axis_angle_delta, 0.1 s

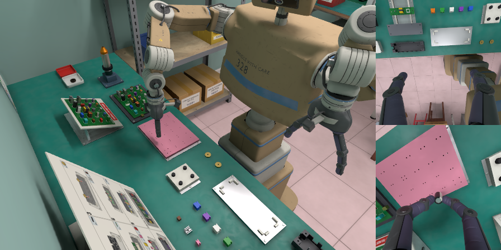R 444 -130 75, 0 0 -100, 49 87 0, 13, tips 0 -15 146, 0 14 146. L 274 352 291, 0 0 -100, 0 -100 0, 126, tips 0 75 146, 0 -74 147. Base. Camera 785 528 787, -43 -59 -68, -81 59 0

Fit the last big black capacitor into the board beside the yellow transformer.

right position: -0.1 -4.9 1.1; rotation: -0.33 0.94 -0.04 0.2; gripper: 0.1; thumb: 0.0 0.9 -0.3; index: 0.0 -1.3 -0.5
left position: 0.0 0.0 0.0; rotation: 0.81 -0.58 -0.01 0.1
base: 0.0 0.0 0.0
